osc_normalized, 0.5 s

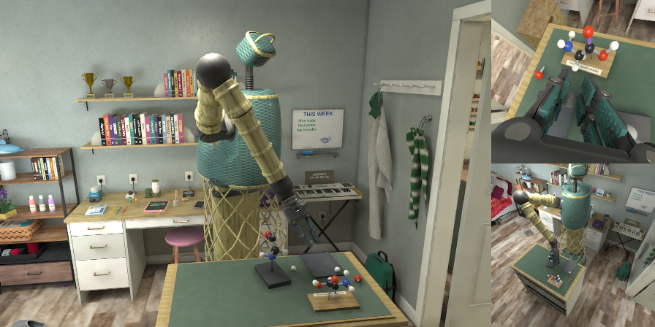R 676 -85 189, 54 22 -81, -21 -90 -39, 20. Camera 1571 -811 769, -86 44 -25, 46 89 -1

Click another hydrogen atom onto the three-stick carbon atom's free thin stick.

[0.050, -0.572, 0.210, 0.431, 0.176, 0.040, 1.00]
